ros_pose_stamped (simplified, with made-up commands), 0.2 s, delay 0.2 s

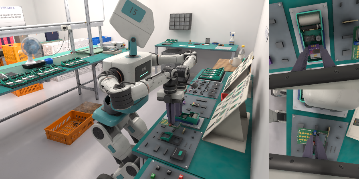R 392 -157 821, 9 0 -100, 100 -2 9, 8. L 383 -8 790, 0 0 -100, -1 -100 0, 39. Base. Camera 659 -983 1361, -47 79 -39, 87 50 -3
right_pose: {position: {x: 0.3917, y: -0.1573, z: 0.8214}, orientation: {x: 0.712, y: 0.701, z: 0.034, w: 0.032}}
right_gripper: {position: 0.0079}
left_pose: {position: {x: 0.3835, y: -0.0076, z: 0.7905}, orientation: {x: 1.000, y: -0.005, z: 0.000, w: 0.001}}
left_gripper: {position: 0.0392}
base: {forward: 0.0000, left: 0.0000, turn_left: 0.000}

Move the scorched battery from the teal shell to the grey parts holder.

right_pose: {position: {x: 0.3917, y: -0.1573, z: 0.8216}, orientation: {x: 0.712, y: 0.701, z: 0.034, w: 0.032}}
right_gripper: {position: 0.0052}
left_pose: {position: {x: 0.4105, y: 0.0344, z: 0.8187}, orientation: {x: 1.000, y: -0.005, z: -0.001, w: 0.000}}
left_gripper: {position: 0.0354}
